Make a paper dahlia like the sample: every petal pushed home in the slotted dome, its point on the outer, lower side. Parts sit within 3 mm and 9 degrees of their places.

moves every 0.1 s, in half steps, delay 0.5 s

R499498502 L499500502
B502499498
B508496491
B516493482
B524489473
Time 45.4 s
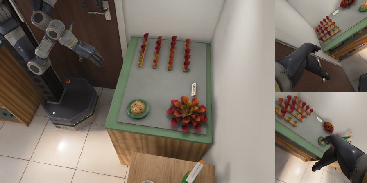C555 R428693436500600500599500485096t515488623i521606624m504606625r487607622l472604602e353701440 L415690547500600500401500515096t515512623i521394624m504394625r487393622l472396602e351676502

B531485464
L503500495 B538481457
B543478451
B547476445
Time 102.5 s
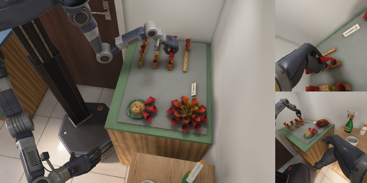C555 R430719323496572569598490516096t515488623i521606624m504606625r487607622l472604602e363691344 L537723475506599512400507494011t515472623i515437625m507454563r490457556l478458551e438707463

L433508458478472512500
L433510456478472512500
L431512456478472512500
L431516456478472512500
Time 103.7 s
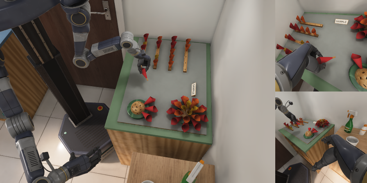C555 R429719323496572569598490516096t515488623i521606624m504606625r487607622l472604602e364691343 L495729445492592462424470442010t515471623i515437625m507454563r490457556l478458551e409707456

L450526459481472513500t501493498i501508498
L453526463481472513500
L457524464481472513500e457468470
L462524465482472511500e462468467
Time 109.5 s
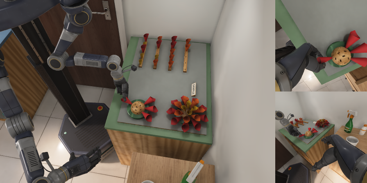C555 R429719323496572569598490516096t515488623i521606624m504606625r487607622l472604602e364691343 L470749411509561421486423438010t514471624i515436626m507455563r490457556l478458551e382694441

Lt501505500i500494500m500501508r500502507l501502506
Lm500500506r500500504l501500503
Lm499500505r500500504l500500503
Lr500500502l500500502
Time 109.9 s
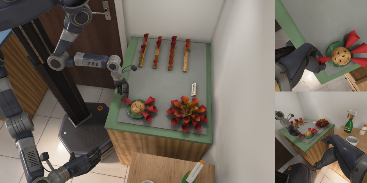C555 R429719323496572569598490516096t515488623i521606624m504606625r487607622l472604602e364691343 L470749411509561421486423438016t514475624i515432625m507455563r490457556l478458551e382694441

L499498504m500500502r500500502
L501490512r500500502
L501478520l501500501
L502468532r500501501
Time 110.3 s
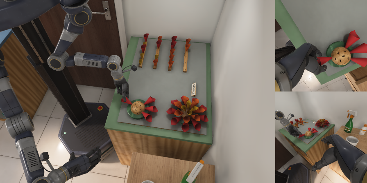C555 R429719323496572569598490516096t515488623i521606624m504606625r487607622l472604602e364691343 L470749411509561421486423438025t515481624i515425625m507456572r490459563l479460557e382694441

L503464543502502499500
L509462558505506497500
L513462573511510495500
L519464586519516493500
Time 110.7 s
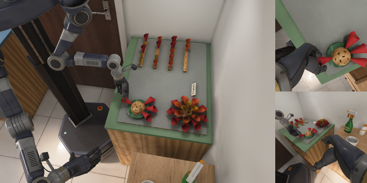C555 R429719323496572570598490516096t515488623i521606624m504606625r487607622l472604602e364691343 L470747412509561421486422438025t515481624i515425625m506457574r490459565l478460558e382694441

L525466595526520489500
L526468599528522489500
L528470600529522490500
L530474600529522490500
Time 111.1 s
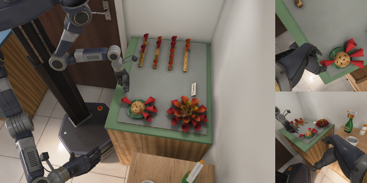C555 R429719323496572570598490516096t515488623i521606624m504606625r487607622l472604602e364691343 L471740423508563423483425436025t515481624i515425625m506457574r490460566l479460559e383695441

L532478599527520491500
L535480600527520493500
L535484600528520495500
L537488600528520495500
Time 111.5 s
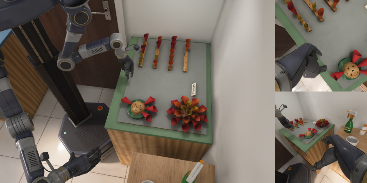C555 R429719323496572569598490516096t515488623i521606624m504606625r487607622l472604602e364691343 L477733444503577436468440427025t515481624i515425625m506457574r490460566l479460559e390700444

L537492600526518497500
L537496600526520497500
L538500598527520499500
L536506598527520499500
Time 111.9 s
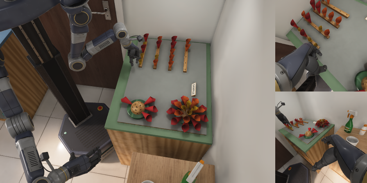C555 R429719323496572569598490516096t515488623i521606624m504606625r487607622l472604602e364691343 L485728469498589455451460423025t515481624i515425625m506457574r490460566l479460559e406706449

L536512598527522499500
L534520599527524501500
L532524597528524503500
L528528592526522504500e527498524
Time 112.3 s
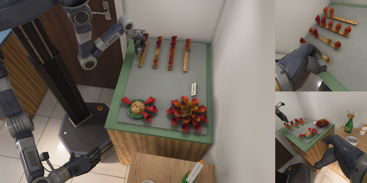C555 R429719323496572569598490516096t515488623i521606624m504606625r487607622l472604602e364691343 L492727489495596472440474424025t515481624i515425625m506457574r490460566l479460559e416708453

L524532585524522504500
L517532572519520503500
L511528559515514500500
L503524545510508499500
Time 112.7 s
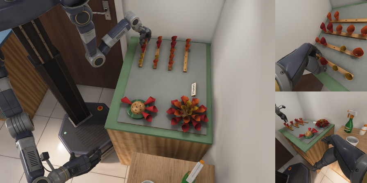C555 R429719323496572569598490516096t515488623i521606624m504606625r487607622l472604602e364691343 L500730511490599493428488432025t515481624i515425625m506457574r490460566l479460559e427709458

L494520533
L487518528502502499500
L482516527
L485512521
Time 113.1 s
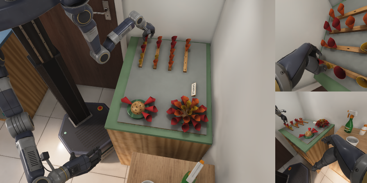C555 R430719323496572569598490516096t515488623i521606624m504606625r487607622l472604602e364691343 L505737530487599510418495442025t515481624i515425625m506457574r490460566l479460559e433708463

L487510514
L492506510
L495502505
L497500503
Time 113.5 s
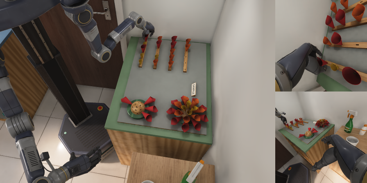C555 R430719323496572569598490516096t515488623i521606624m504606625r487607622l472604602e364691343 L504742538487598514417497445025t515481624i515425625m506457574r490460566l479460559e435707465

hold
hold
hold
hold
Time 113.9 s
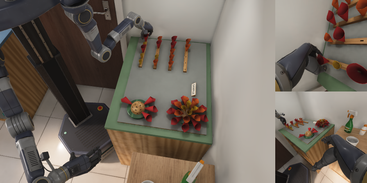C555 R430719323496572569598490516096t515488623i521606624m504606625r487607622l472604602e364691343 L502743540487598514417497445025t515481624i515425625m506457574r490460566l479460559e434707465

hold
L498498499
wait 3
Lt500492500i500509500
Lt500489500i500512500
Lt499489500i500513500
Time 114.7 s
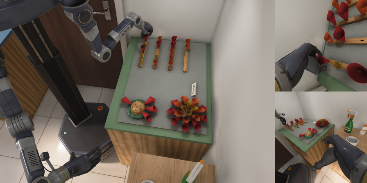C555 R430719323496572569598490516096t515488623i521606624m504606625r487607622l472604602e364691343 L502743540487598514417497445025t515481624i515425625m506457574r490460566l479460559e434707465

Lt500495501i500503500
Lt500498499i501505498m500500499
Lt501494498i501509497m500500497r500500497l500500498
L496492501t501493497i501510497
L496478501t501490498i501510498m500500497r500500497l501500497
L498470499t501490498m500500497r500500497
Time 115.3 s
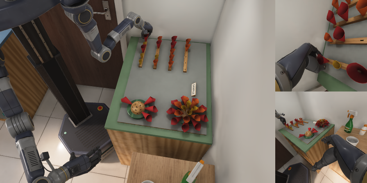C555 R430719323496572569598490516096t515488623i521606624m504606625r487607622l472604602e364691343 L502743540487598514417497445014t515474625i515433626m507457574r490460566l479460559e434707465

L497470497502502499500m500500497r500500497l501500498
L493470489505506503500m500500497r500500497l500500498
L487474481510512506500
L484474471514518507500t500491498m500500497r500499497l500500498
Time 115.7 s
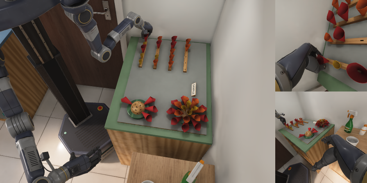C555 R430719323496572569598490516096t515488623i521606624m504606625r487607622l472604602e364691343 L502743540487598514417497445014t515474624i515435625m507456572r490460564l479460558e434707465

L481474459517524510500
L480474454520526511500i501507498m500500497r500499498l500499498
L479476452521528511500
L479478445521530511500m500499498r499499499
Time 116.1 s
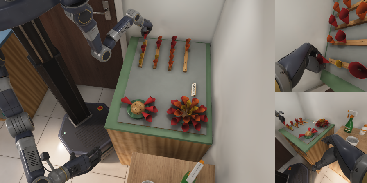C555 R430719323496572569598490516096t515488623i521606624m504606625r487607622l472604602e364691343 L501736539487598516416497446012t516473624i515436625m507456568r490460561l479460555e434707465

L476480442522528513500
L475480436522528513500t501491498i501508498m500499499r499499499l500499499
L475482430520530511500
L476484426520530511500
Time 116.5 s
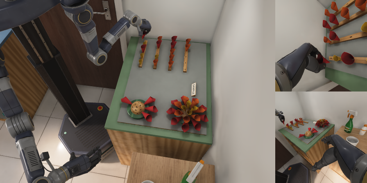C555 R430719323496572569598490516096t515488623i521606624m504606625r487607622l472604602e364691343 L497730530484593533407497463010t515472624i515437625m507456565r490459558l479460552e425709457

L473486422520530513500r500499499
L472488416520530511500
L472492410520530511500
L474494408521530511500e421462490
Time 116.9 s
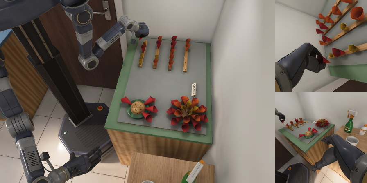C555 R429719323496572569598490516096t515488623i521606624m504606625r487607622l472604602e364691343 L492725517485584552402493484010t515471624i515437625m507455563r490458557l478459552e412707449

L473496404520530511500e427460497
L472500400520530511500
L474502399519530509500e443462505
L474504399519530509500e451458480
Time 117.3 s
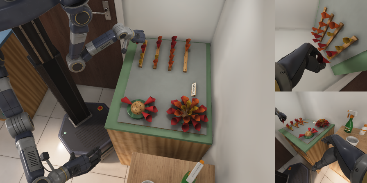C555 R429719323496572569598490516096t515488623i521606624m504606625r487607622l472604602e364691343 L488722502491575566401486503009t515471624i515437625m507455563r490458556l478458551e399703445

L475506397519530509500e457452462
L476508393521530509500e464456466
L476512393521530509500e473464476
L477514396519532508500e483478490
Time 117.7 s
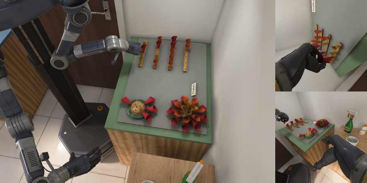C555 R429719323496572569598490516096t515488623i521606624m504606625r487607622l472604602e364690343 L482721480502563578406475522009t515471624i515438625m507455563r490457556l478458551e382694445

L477516398519532508500e492494502
L477518398519532508500e503506503
L477522398519532508500e510510497
L478524402520532507500e514510490
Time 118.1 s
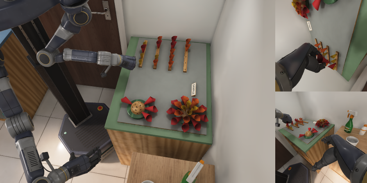C555 R429719323496572569598490516096t515488623i521606624m504606625r487607622l472604602e364690343 L477722454519550585416463540009t515470624i515438625m507455563r490457556l478458551e371682438

L479524404520532507500
L482526408520532507500
L483528413519532508500
L484528415519530508500
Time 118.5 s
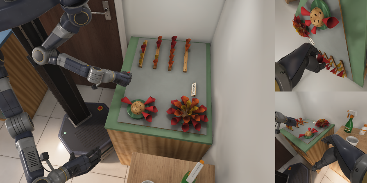C555 R429719323496572569598490516096t515488623i521606624m504606625r487607622l472604602e364691343 L473725433535540585429453552009t515470624i515438625m507455563r490457556l478458551e369682438

L484530415520530505500
L484534417518530506500
L487536419516526504500
L491534426511520503500
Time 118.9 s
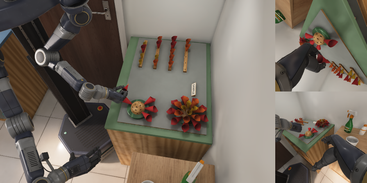C555 R429719323496572569598490516096t515488623i521606624m504606625r487607622l472604602e364691343 L469730411553529580445440558009t515470624i515438625m507455563r490457556l478458551e373684436

L496534439505512503500
L501530456
L507526478
L511518495
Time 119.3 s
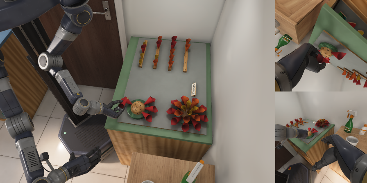C555 R429719323496572569598490516096t515488623i521606624m504606625r487607622l472604602e363691344 L466737391569520569462429559009t515470624i515438625m507455563r490457556l478458551e378686429

L513510509
L509504512
L507502511
L504502507
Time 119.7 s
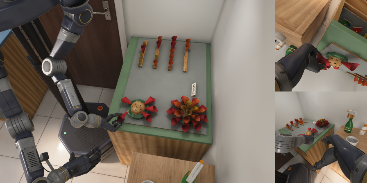C555 R429719323496572570598490516096t515488623i521606624m504606625r487607622l472604602e363691344 L465745376575518564469425558009t515470624i515438625m507455563r490457556l478458551e386686419

hold
L501500504
hold
hold
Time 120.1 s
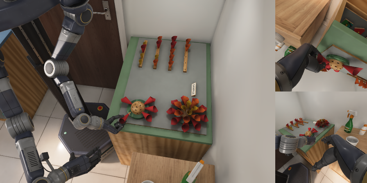C555 R429719323496572569598490516096t515488623i521606624m504606625r487607622l472604602e363691344 L468747377575518564469425558009t515470624i515438625m507455563r490457556l478458551e387687420

hold
hold
hold
L502498506
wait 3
L501500502500502500500
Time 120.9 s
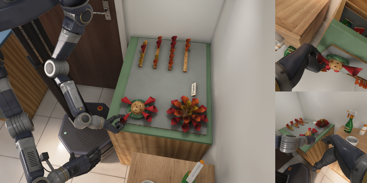C555 R429719323496572570598490516096t515488623i521606624m504606625r487607622l472604602e363691344 L468748377575518563469425558009t515470624i515438625m507455563r490457556l478458551e387688420

L499500502499504502500
L499498504495506505500
L497498505491508506500e484494510
L497498505491508506500
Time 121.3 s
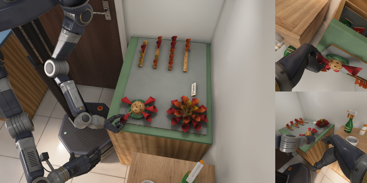C555 R429719323496572570598490516096t515488623i521606624m504606625r487607622l472604602e363691344 L468748378575518563469425558009t515470624i515438625m507455563r490457556l478458551e387688420

L497498505491508506500
L499498504493508506500
L499498504495506503500
L499498502495504503500
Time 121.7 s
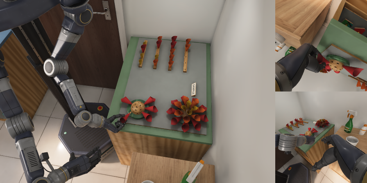C555 R429719323496572570598490516096t515488623i521606624m504606625r487607622l472604602e363691344 L468748378577521560473425561009t515470624i515438625m507455563r490457556l478458551e385688422

L501500504
L507502511
L513504517
L512504515
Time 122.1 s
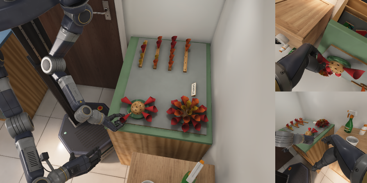C555 R429719323496572570598490516096t515488623i521606624m504606625r487607622l472604602e363690344 L468748378579528554480428567009t515470624i515438625m507455563r490457556l478458551e381687426

L507504511
hold
L502500506
L503500505
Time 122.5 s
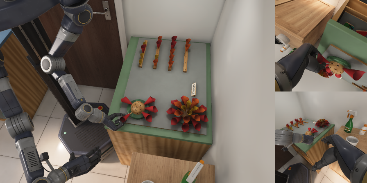C555 R429719323496572570598490516096t515488623i521606624m504606625r487607622l472604602e363690344 L469748379580530553482429568009t515470624i515438625m507455563r490457556l478458551e381687426

hold
hold
hold
L496498499
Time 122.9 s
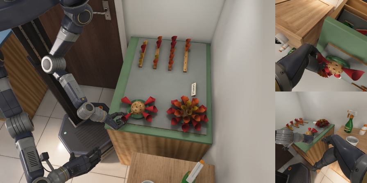C555 R429719323496572570598490516096t515488623i521606624m504606625r487607622l472604602e363690344 L470749380580530553482429568009t515470624i515438625m507455563r490457556l478458551e381688427

L493496496
L495496497
hold
hold
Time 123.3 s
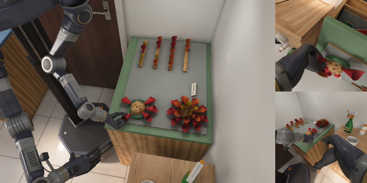C555 R429719323496572570598490516096t515488623i521606624m504606625r487607622l472604602e363690344 L470749381580530553482429568008t516469624i515438625m507455563r490457556l478458551e381688427

hold
hold
L501500502502500501500
L501500502507500502500
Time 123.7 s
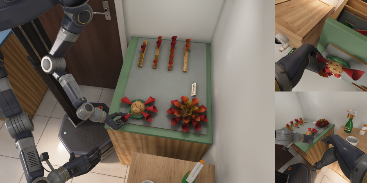C555 R429719323496572570598490516096t515488623i521606624m504606625r487607622l472604602e363690344 L470749380580530553482429568008t516470624i515438625m507455563r490457556l478458551e381687427

L503500503509498502500
L503502503509498502500t501492498
L503502505
L503500505502500499500
L504500507
L504500507
hold
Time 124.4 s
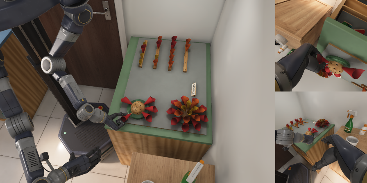C555 R429719323496572570598490516096t515488623i521606624m504606625r487607622l472604602e363690344 L470749380579528555482426565008t516470624i515438625m507455563r490457556l478458551e382687425

L501500504
hold
hold
hold
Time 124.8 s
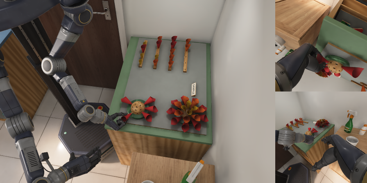C555 R429719323496572570598490516096t515488623i521606624m504606625r487607622l472604602e363691344 L470749380579527556482424562007t516469624i515438625m507455563r490457556l478458551e383687424

L501500504
L502502506
L504502507
L506502509
L506502509501500502500
L505502511
L505502511
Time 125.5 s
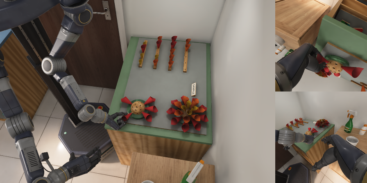C555 R429719323496572570598490516096t515488623i521606624m504606625r487607622l472604602e363691344 L471749381579527556482424563007t516469624i515438625m507455563r490457556l478458551e383687424

L504502507
L503500505
hold
hold
